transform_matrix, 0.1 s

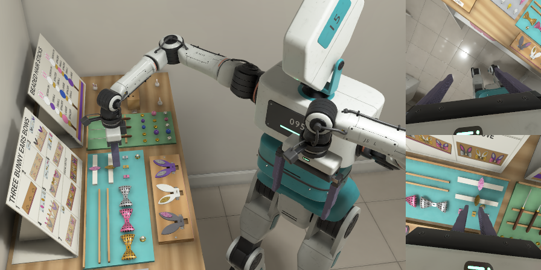R 348 -555 60, 0 0 -100, -61 -79 0, 30. L 347 136 358, 0 0 -100, 0 -100 0, 128. Base. Camera 1140 437 1235, -60 -47 -65, -64 77 4
right matrix: 0.790 -0.613 -0.003 0.348 -0.613 -0.790 0.005 -0.555 -0.005 -0.002 -1.000 0.060; gripper: 0.030
left matrix: 1.000 -0.001 0.001 0.347 -0.001 -1.000 0.000 0.136 0.001 0.000 -1.000 0.358; gripper: 0.128
base: 0.000 0.000 0.000

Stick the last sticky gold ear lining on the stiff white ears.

right matrix: 0.758 -0.652 0.004 0.360 -0.652 -0.758 -0.004 -0.573 0.005 0.000 -1.000 0.053
left matrix: 1.000 -0.001 0.000 0.347 -0.001 -1.000 0.000 0.136 0.000 0.000 -1.000 0.358
